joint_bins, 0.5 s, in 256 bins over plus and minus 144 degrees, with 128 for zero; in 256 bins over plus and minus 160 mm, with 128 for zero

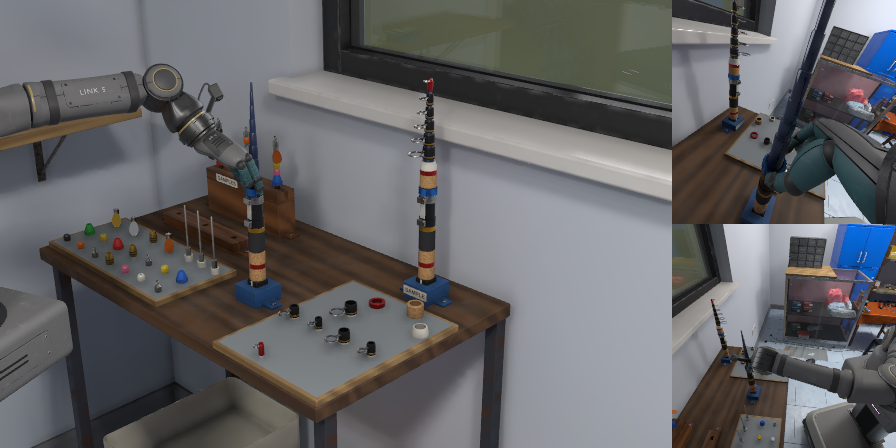R joints -43 84 -88 78 48 62 100, 592 -133 207, 43 -18 -88, -43 -90 -2, 15, tips 12 20 104, 13 57 105, 6 38 53. Torso joints 564. Base. Camera -677 -905 748, 83 41 -38, 43 -90 -2

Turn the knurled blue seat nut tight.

143 129 128 100 126 150 150 0 128 128 128 128 128 128 128 128 128 128 128 128 128
